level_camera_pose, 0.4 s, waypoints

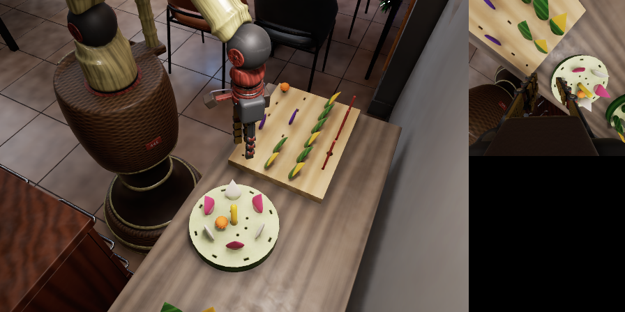R 22 648 526, 0 100 -1, 27 -1 -96, 43. Base. Camera 1640, -1 80 60, 100 1 0
R506662382500600499527499404043 B500500500

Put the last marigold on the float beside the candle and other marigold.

R520662417500600500493500400043
